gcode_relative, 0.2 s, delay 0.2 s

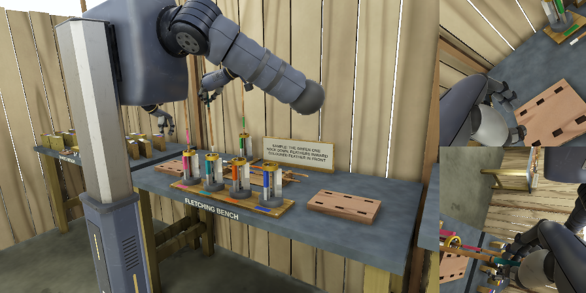R 343 37 1140, 33 68 -65, -90 44 1, 3, tips 14 37 125, 24 55 126, 6 55 125, -10 42 58, -22 41 52. L 393 404 966, 1 1 -100, -100 -6 -1, 28, tips 15 -25 125, 24 -68 126, 6 -69 126, -10 -40 66, -22 -39 60. Base. Camera -421 -744 1221, 70 67 -24, 68 -73 -6

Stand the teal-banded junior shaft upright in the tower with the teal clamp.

T1 G91 G1 X1.4 Y0.1 Z-11.9 A0.2 B0.0 C-0.3 S0.0
T2 G91 G1 X0.0 Y0.0 Z0.0 A0.0 B0.0 C0.0 S28.0
